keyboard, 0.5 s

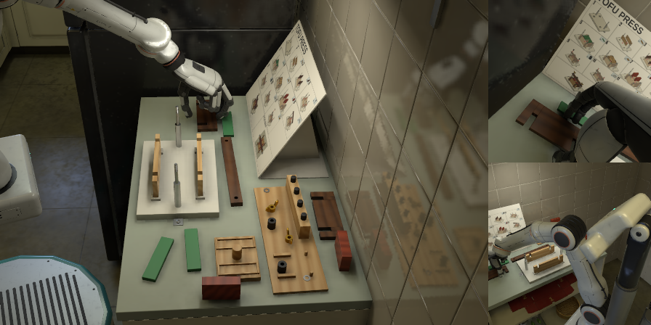R -89 915 1384, 0 100 3, 100 0 8, 68, tips 21 22 176, 34 111 178, 9 111 178, -14 57 94, -30 55 84. Base. Camera 950, 2 62 78, 100 -3 0

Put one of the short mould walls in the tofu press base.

> a22 f6 s2
